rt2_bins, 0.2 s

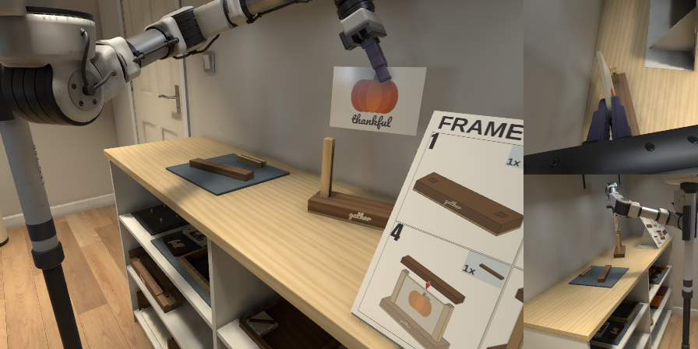R 814 -12 306, 32 -37 -87, -76 -65 0, 5. Base. Camera 395 -586 327, 27 91 -32, 96 -28 0

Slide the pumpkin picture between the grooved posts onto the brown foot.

0 130 123 121 128 129 129 255 128 128 128
